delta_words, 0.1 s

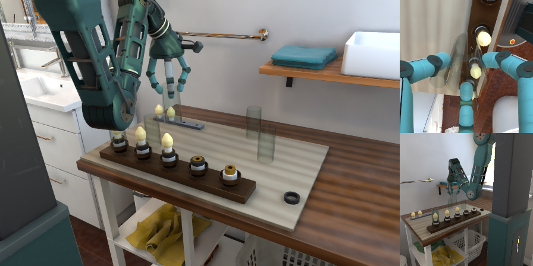R -94 269 827, 1 100 0, -78 1 -62, 46, tips 0 -32 152, 27 16 152, -26 15 152. Base. Camera 528, -2 44 90, 100 4 0

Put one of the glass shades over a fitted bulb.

R left 37 up 4 away 6 ccw 8 close 15t500515495i481489492m518489492 B500500500
